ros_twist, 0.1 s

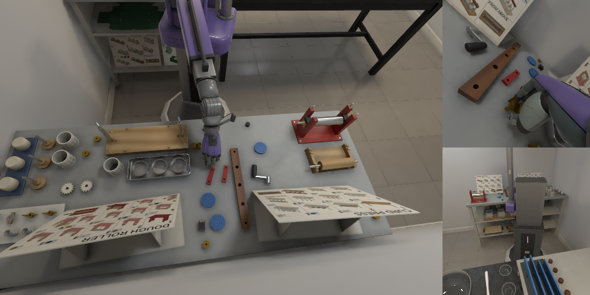R 633 245 874, 0 0 -100, 97 23 0, 18, tips 15 32 121, 21 65 123, 4 65 123, -13 83 120, -27 84 106. Base. Camera 992 273 1705, -44 -1 -90, -16 98 7

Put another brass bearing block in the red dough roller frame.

twist: {linear: {x: 0.001, y: 0.008, z: 0.048}, angular: {x: 0.00, y: 0.00, z: 0.00}}
gripper: {position: 0.003}
thumb: {thumb_x: 0.000, thumb_y: 0.000, thumb_z: 0.000}
index: {index_x: 0.000, index_y: 0.000, index_z: 0.000}
middle: {middle_x: 0.000, middle_y: 0.000, middle_z: 0.000}
ring: {ring_x: 0.000, ring_y: 0.000, ring_z: 0.000}
little: {little_x: 0.000, little_y: 0.000, little_z: 0.000}
cmd_vel: {linear: {x: 0.000, y: 0.000}, angular: {z: 0.00}}
